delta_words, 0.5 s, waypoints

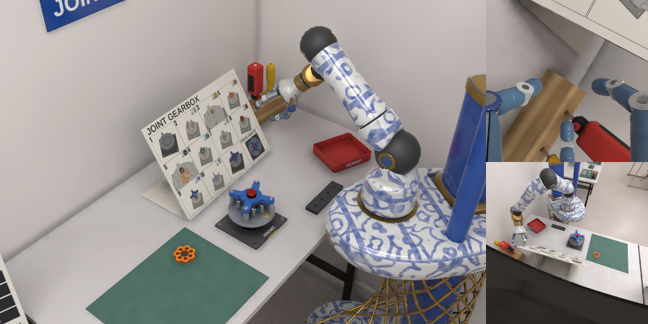R 76 1047 1621, -69 70 17, -59 -69 42, 65, tips 0 -41 147, 35 21 147, -35 20 147. Base. Camera 1148, 0 62 78, 100 0 0

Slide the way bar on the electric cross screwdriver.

R left 15 away 14 tipaway 0 open 1t500500500i500500500m500500500 B500500500
